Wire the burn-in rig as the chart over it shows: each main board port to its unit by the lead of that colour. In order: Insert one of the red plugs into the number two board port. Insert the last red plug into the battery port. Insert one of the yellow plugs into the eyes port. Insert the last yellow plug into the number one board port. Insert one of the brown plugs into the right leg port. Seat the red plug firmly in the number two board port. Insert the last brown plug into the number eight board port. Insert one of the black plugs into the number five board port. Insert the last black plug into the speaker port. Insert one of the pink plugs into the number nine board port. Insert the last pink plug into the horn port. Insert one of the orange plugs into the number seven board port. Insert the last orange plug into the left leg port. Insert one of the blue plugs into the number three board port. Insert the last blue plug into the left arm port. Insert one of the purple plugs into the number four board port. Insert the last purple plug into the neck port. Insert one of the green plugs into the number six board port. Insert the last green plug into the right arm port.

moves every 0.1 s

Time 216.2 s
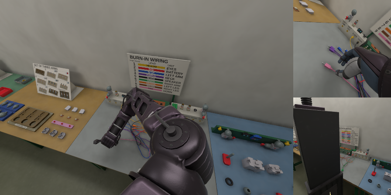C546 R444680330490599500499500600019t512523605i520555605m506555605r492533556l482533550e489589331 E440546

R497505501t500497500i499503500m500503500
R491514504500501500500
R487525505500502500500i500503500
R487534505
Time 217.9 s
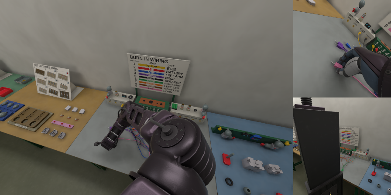C546 R439696333490599500501500600011t512528605i520551606m505552605r492533556l482533550e483600321 E440546

Rt500501499i499499499m500495500
Rt501506498i499496498m500499499
Rt502514495i498494498m500497498r500500498l500500498
Rt502520493i498491497m500494497
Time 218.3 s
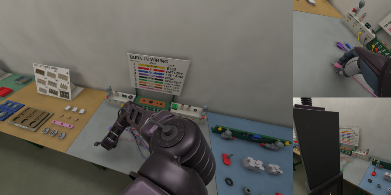C546 R439696333490599500501500600009t512529605i520549605m505551605r492533556l482533550e483600321 E440546

R500499499t502519493i498490497m500493497r500500497l501500498
R500494499m499492497l501501498
R499484499r500500498
R499464499r500500498l500500498
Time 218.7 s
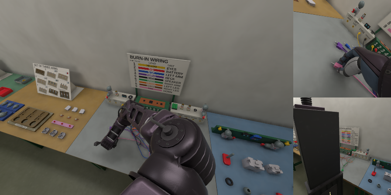C546 R439694333490599500501500600007t512531604i520549606m505551605r492533552l483534547e483598322 E440546

R500447499t502512496i499493497m500495498r500500498l500500498
R500443499t503514495i499492497m500494497r500500498
R501453499t503516494i498491497m500493497r500500498l500500498e505467519
R500471499t503518493i498490496r500500498e500476511
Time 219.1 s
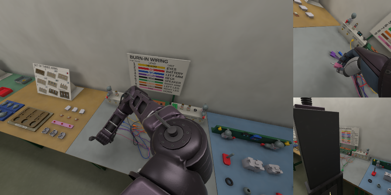C546 R438675333489599500501500600007t512531604i520549606m505550605r492533550l482534545e487586332 E440546

Rm500493497r499501498l500501498e498489504
Rt502514495i498491497m500494498
Rt502512496i498493497m500495498
Rr500501499
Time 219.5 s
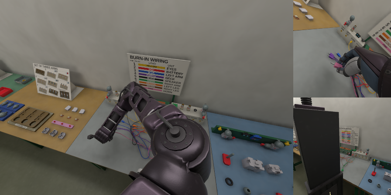C546 R438672333489599500501500600007t512531604i520549606m505550605r491534548l482535543e486583333 E440546

Rl500501500 B501500497
Rr500501499 B503499487
R500499499 B507497472
B510495457
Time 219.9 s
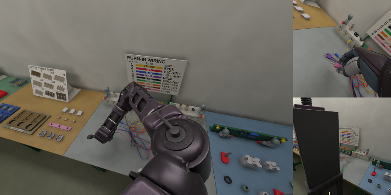C546 R438672333490599500501500600007t512531604i520549605m505550605r492535547l482535543e486583334 E440546

B513494445
B514493436
B516492429
B517492425
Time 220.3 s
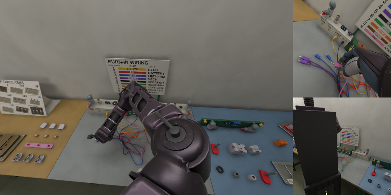C546 R439672333490599500501500600007t512531604i520549605m505550605r492535547l482535543e489583334 E440546

B517492425
B516492428
B515492434
B513494444
